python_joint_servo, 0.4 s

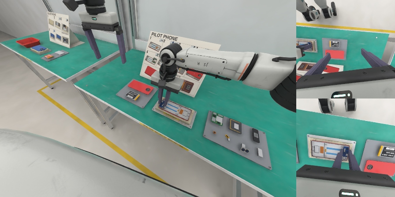R joints 95 -1 -101 69 -81 82 -99, 484 53 49, 0 0 -100, 22 98 -1, 22. L joints -48 138 52 75 121 -92 23, 519 335 235, 0 0 -100, 0 100 0, 128. Torso joints 298. Base. Camera 144 24 464, 62 20 -76, 31 -95 0
right.servo_j([1.664, -0.017, -1.762, 1.205, -1.414, 1.431, -1.719])
right.gripper.move(0.022)
left.servo_j([-0.832, 2.410, 0.903, 1.310, 2.107, -1.597, 0.404])
left.gripper.move(0.128)
torso.move(0.298)
base.move(0.000, 0.000, 0.000)

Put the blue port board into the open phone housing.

right.servo_j([1.655, -0.012, -1.768, 1.209, -1.421, 1.421, -1.720])
right.gripper.move(0.019)
